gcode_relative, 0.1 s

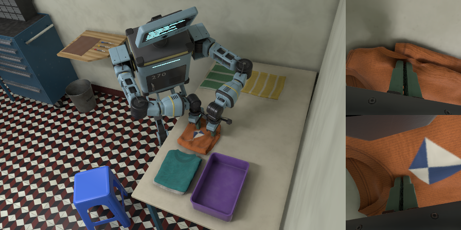R 416 80 802, 5 5 -100, 66 -75 0, 3. L 505 140 802, -6 -5 -100, 68 -74 0, 4. Base. Camera 1556 -263 2118, -70 12 -70, 30 94 -13

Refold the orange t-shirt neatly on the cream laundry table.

T1 G91 G1 X-3.8 Y3.9 Z0.0 A0.0 B0.0 C0.0 S6.4
T2 G91 G1 X-4.0 Y3.2 Z0.0 A0.0 B0.0 C0.0 S6.8
